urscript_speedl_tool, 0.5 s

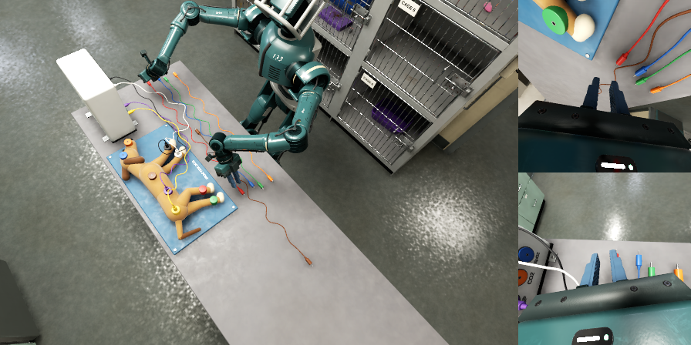R -508 1170 1142, -57 69 44, 58 -4 81, 20. L -19 1164 546, 34 83 -45, 60 18 78, 20. Base. Camera 1266, 6 89 46, 100 -7 0

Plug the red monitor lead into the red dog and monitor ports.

speedl(in_tool([-0.014, 0.032, 0.049, -0.29, -0.05, 0.37]), a=5) # right
rq_move(209) # right
speedl(in_tool([0.012, 0.039, 0.051, 0.00, -0.35, 0.51]), a=5) # left
rq_move(209) # left
set_base([0.000, 0.000, 0.000])
